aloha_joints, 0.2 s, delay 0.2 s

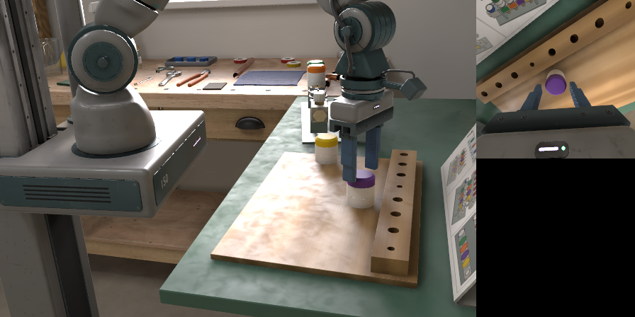R joints -24 35 -36 117 33 38 -1, 501 -38 71, 0 0 -100, -54 -84 0, 56. Torso joints 585. Base. Camera 483 -825 397, -21 91 -36, 98 21 -6
[-0.420, 0.604, -0.628, 2.050, 0.579, 0.664, -0.024, 0.51, 0.585, 0.000, 0.000, 0.000]

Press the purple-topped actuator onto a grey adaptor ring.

[-0.378, 0.658, -0.577, 2.054, 0.633, 0.606, -0.070, 0.51, 0.585, 0.000, 0.000, 0.000]
